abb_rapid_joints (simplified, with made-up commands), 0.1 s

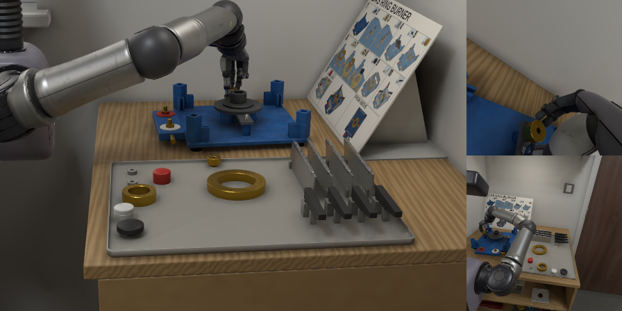R joints 114 15 79 81 -65 -54 -2, 506 139 70, -1 -1 -100, 41 91 -1, 32, tips 13 17 104, 20 62 105, 5 62 105, -8 34 55. Torso joints 613. Base. Camera 290 -1520 549, 12 93 -36, 99 -13 2
MoveAbsJ [114.4,14.8,79.4,80.7,-64.7,-53.7,-2.3], v10, fine, tool0;
g_MoveTo 31.8;
Set_thumb [12.7,17.5,104.1];
Set_index [19.6,61.9,105.2];
Set_middle [5.2,61.8,104.9];
Set_ring [-8.2,34.0,55.0];
Set_torso [612.6];
Set_base [0.0,0.0,0.0];

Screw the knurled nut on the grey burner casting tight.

MoveAbsJ [104.7,9.4,90.1,63.7,-53.7,-70.6,-42.7], v800, fine, tool0;
g_MoveTo 31.5;
Set_thumb [12.9,17.2,104.1];
Set_index [19.6,61.8,105.2];
Set_middle [5.1,61.1,104.8];
Set_ring [-8.2,34.0,55.4];
